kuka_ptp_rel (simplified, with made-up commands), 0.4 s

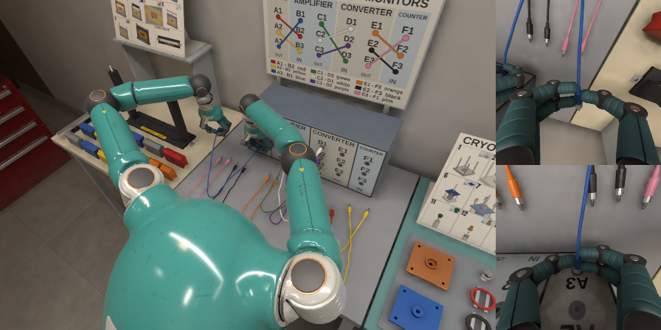R joints 123 -1 -77 37 86 -84 -28, 547 194 49, 11 1 -99, -4 100 0, 3, tips 0 -12 129, 12 8 130, -12 9 131. L joints 112 95 -81 112 97 -78 -30, 495 342 114, 13 0 -99, -30 95 -4, 4, tips 0 12 129, 12 -9 130, -12 -10 131. Torso joints 375. Base. Camera -117 -289 868, 52 43 -74, 55 -83 -10

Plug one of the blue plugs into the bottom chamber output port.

R: PTP_REL {A1 -0.14, A2 0.59, A3 -0.01, A4 1.55, A5 -0.12, A6 -0.10, A7 0.95}
R: GRIP(0.0)
R: SET_thumb({thumb_x 0.0, thumb_y -10.9, thumb_z 5.8})
R: SET_index({index_x 0.0, index_y 10.6, index_z 4.7})
R: SET_middle({middle_x 0.0, middle_y 12.2, middle_z 4.5})
L: GRIP(0.0)
